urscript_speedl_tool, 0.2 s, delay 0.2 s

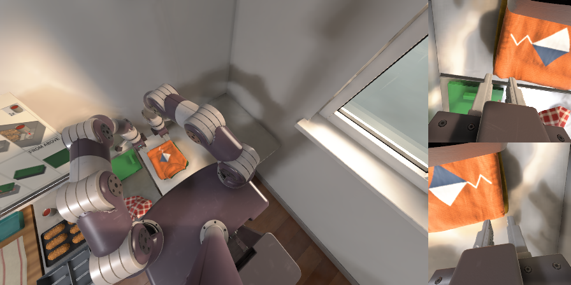R -297 776 424, 4 100 -5, -60 6 80, 26. L -407 775 344, 3 100 -4, 60 -5 -80, 26. Base. Camera 895, 0 90 45, 100 0 0

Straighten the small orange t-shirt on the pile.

speedl(in_tool([0.003, -0.021, -0.004, 0.00, 0.00, 0.00]), a=5) # right
rq_move(185) # right
speedl(in_tool([-0.004, 0.014, -0.004, 0.00, 0.00, 0.00]), a=5) # left
rq_move(185) # left
set_base([0.000, 0.000, 0.00])
